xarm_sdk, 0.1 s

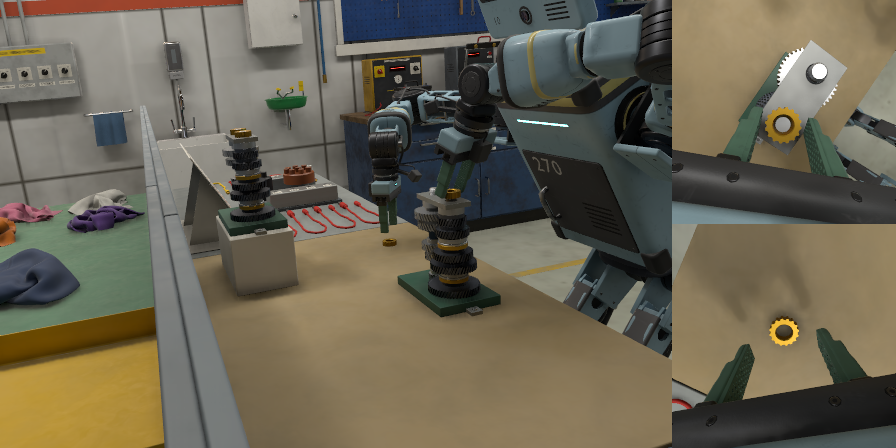R 405 -313 56, 0 0 -100, 63 77 0, 68. L 437 93 228, 15 -36 -92, -92 -38 0, 46. Base. Camera 969 1089 475, -28 -92 -26, -95 31 -8
right.set_servo_cartesian([404.8, -313.3, 56.5, 179.8, 0.1, 140.7])
right.set_gripper_position(527)
left.set_servo_cartesian([437.3, 93.4, 228.3, -179.8, -23.3, -67.5])
left.set_gripper_position(354)
base.move(0.0, 0.0, 0.0)

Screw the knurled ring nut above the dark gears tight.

right.set_servo_cartesian([404.7, -313.4, 56.4, 179.8, 0.1, 140.7])
left.set_servo_cartesian([437.0, 92.7, 226.8, -180.2, -16.0, -63.4])
base.move(0.0, -0.1, 0.0)
